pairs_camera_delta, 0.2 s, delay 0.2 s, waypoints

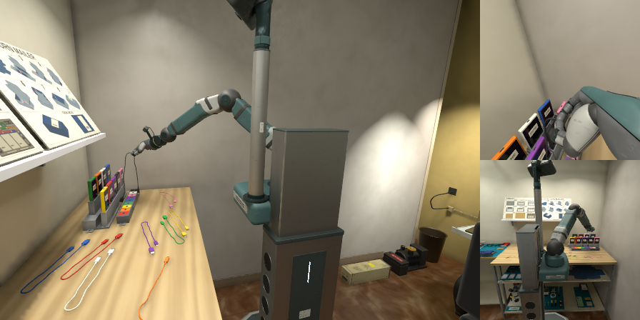R -551 -22 1188, -74 65 -19, -40 -20 90, 0, tips 18 40 106, 19 50 107, 7 45 63. Base. Camera 501, 3 -98 -20

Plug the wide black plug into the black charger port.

position x=+13 y=-44 z=+27 rotation rx=+0.1 ry=-1.1 rz=-0.4 grip=+1 thumb thumb_x=+1 thumb_y=+10 thumb_z=-5 index index_x=+2 index_y=-8 index_z=-6 middle middle_x=+0 middle_y=-1 middle_z=+1 | base forward=+1 left=+0 turn_left=+0.0
